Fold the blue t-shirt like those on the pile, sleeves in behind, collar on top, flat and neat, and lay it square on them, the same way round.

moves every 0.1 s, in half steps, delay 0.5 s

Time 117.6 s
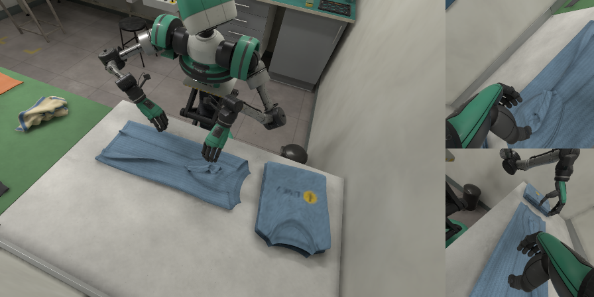C555 R438684415499600498591500459054t515512624i521581625m504581625r487582621l472584609e372658492 L500679374499600500554501584053t515488624i521419625m504419625r487418622l472416609e575679426

B501497497
B504486487
B508470473
B511457462
B512451457
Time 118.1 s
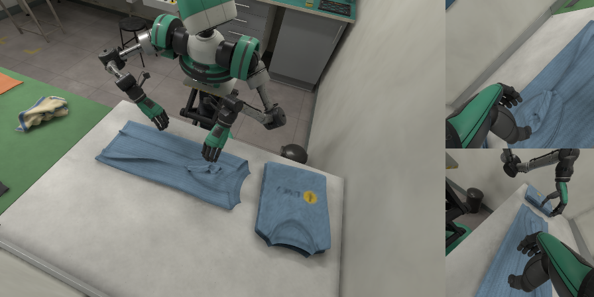C555 R438684416500600500591500459054t515512624i521581625m504581625r487582621l472584609e372658492 L500679374499600500554501584053t515488624i521419625m504419625r487418622l472416609e575679426

B512453458
B509463465
B506477478
hold
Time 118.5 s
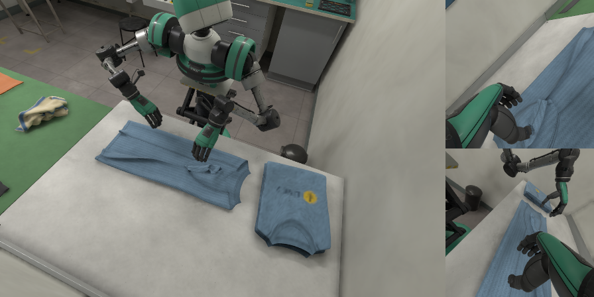C555 R421684421499600500588501453054t515512624i521581625m504581625r487582621l472584609e360657502 L481679375499600500559501581053t515488624i521419625m504419625r487418622l472416609e558679422

hold
hold
hold
R496500502
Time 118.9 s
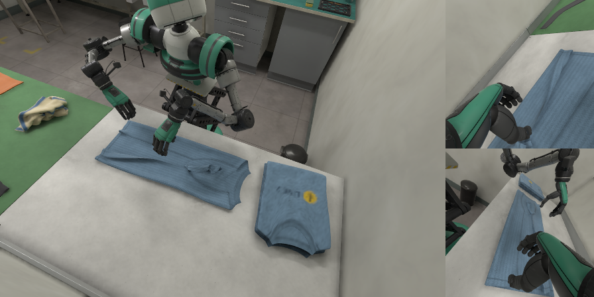C555 R395684432500600499583499444054t515512624i521581625m504581625r487582621l472584609e344658518 L450679380500600500567500574053t515488624i521419625m504419625r487418622l472416609e533679419

hold
hold
hold
R500502500t500504500i500496500m500496500r500495500l500496500 L487498500500506500500t500498500m500501500r500505500l500504500
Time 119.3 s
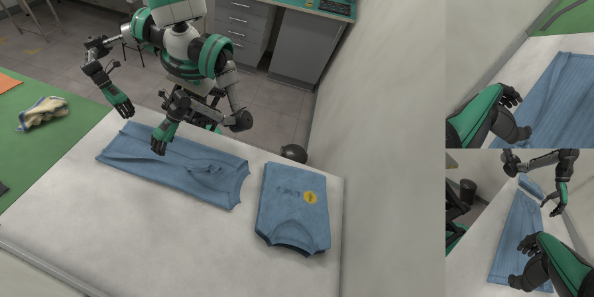C555 R396684432500600500583500444054t515512624i521581625m504581625r487582621l472584609e344658518 L450679380499600500567501574053t515488624i521419625m504419625r487418622l472416609e533679419

R500504500t501509499m500498500l500495500 L472498501500510500500t500489499i500505500m500502500
R500508500500498500500t500502500i500498500r500498500l500499500 L462496501500514500500t500497500i500502500r500502500l500501500
R502508501t500505500i500497500m500498500r500499500l500499500 L459496502500516500500t500493500i500504500m500502500r500501500l500501500
R502508501500498500500t501515498i500491499m500494500 L456496502500518500500t501483497i500510499m500506499
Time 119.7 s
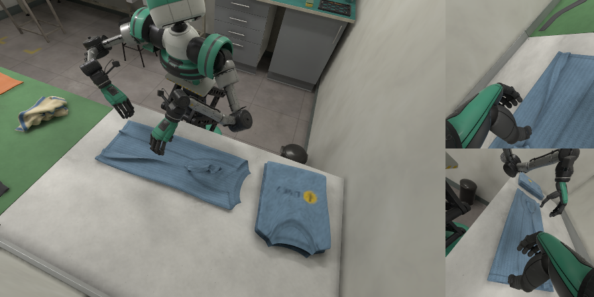C555 R396684432500600500583500444054t515512624i521581625m504581625r487582621l472584609e344658518 L450679380499600500567501574053t515488624i521419625m504419625r487418622l472416609e533679419

R502508501t500502500i500498500m500499500 L452498501500520500500t500499500i500501500m500501500
R500510500500498500500t500495500i500502500m500500501 L447498501499520502500t500507500m500501500
R500510500t499490501m500502500 L443498503499522502500
R502510501500498500500 L442498501500524500500
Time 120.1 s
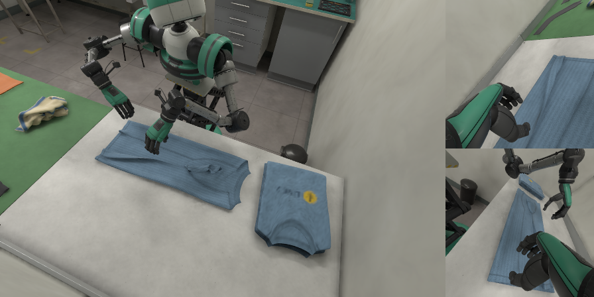C555 R396685432500600500583500445046t515517624i521577625m504579625r487578621l472581609e344658518 L443678380500600500574500567045t515482624i521422625m504421625r487422622l472419609e527679416

R502510501500498500500 L439498502500524500500
R501512498500498500500 L437500501499524502500
R501512498500498500500 L436500502499524502500
R502512501500498500500 L436502502499526502500
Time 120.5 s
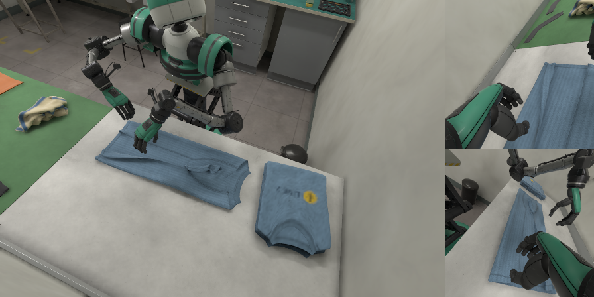C555 R396687432500600500584500446043t515519624i521576625m504577626r487578621l472580609e344659518 L432678380500600500583500556043t515481624i521424625m504423625r487422622l472420609e519678413

R502512501500498500500 L433504503500526503500
R502512501500496500500 L433506503502526501500
R500510500 L433508503500526500500
R500510500500498500500 L436512502499524502500
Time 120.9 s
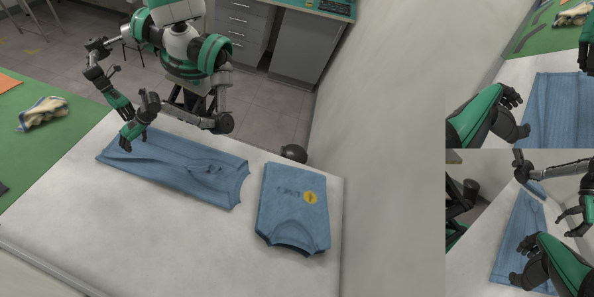C555 R397690432500600500585500447045t515517624i521576625m504577625r487578621l472580609e344660518 L419678380500600500592500540045t515483624i521423625m504424625r487422622l472420609e508676410

R502512501500498500500 L439514502499524502500
R503512500 L442516501499524502500
R503510500500498500500 L443520503499524502500
R502510501 L446524502499524502500
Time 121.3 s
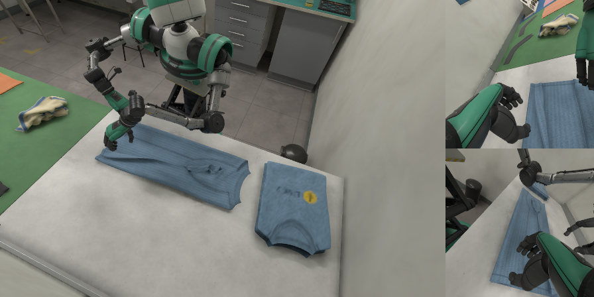C555 R397693432500600500586500449045t515517624i521576625m504577625r487578621l472580609e345661518 L405680381500600500598499521045t515483624i521423625m504424625r487422622l472420609e496673409

R502510501500498500500 L452528501499522502500
R502510501500498500500 L459532502500520500500
R503508500500498500500 L466536502500520500500
R500508500500498500500 L474538501499518502500
